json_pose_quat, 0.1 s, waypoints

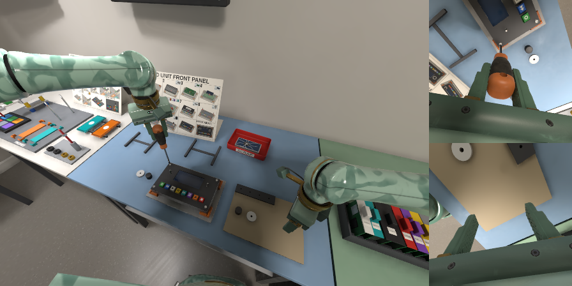R 318 -207 96, -1 -1 -100, 83 -56 -1, 73. L 502 232 216, 0 0 -100, -49 87 0, 31. Base. Camera 140 8 573, 69 7 -72, 10 -100 0
{"right": {"position": [0.318, -0.207, 0.096], "rotation": [0.001, 0.884, 0.467, -0.007], "gripper": 0.073}, "left": {"position": [0.502, 0.232, 0.216], "rotation": [0.001, -0.252, 0.968, 0.000], "gripper": 0.031}, "base": [0.000, 0.000, 0.000]}

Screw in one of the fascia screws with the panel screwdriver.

{"right": {"position": [0.318, -0.207, 0.097], "rotation": [0.002, 0.884, 0.467, -0.004]}, "left": {"position": [0.501, 0.232, 0.209], "rotation": [0.000, -0.372, 0.928, 0.001], "gripper": 0.000}}
